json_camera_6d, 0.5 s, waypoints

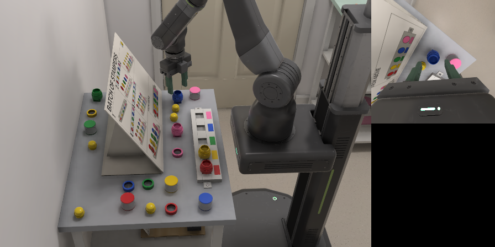R -29 -134 1588, 5 79 61, 73 -45 52, 58. Base. Camera 1013, 0 -75 -66
{"arm": {"position": [-0.029, -0.134, 1.588], "rotation": [-0.683, -0.415, 0.601, 0.728, -0.447, 0.519], "gripper": 0.058}, "base": [0.000, 0.000, 0.000]}

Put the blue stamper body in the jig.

{"arm": {"position": [-0.030, -0.103, 1.616], "rotation": [-0.683, -0.413, 0.602, 0.728, -0.448, 0.519], "gripper": 0.058}, "base": [0.000, 0.000, 0.000]}
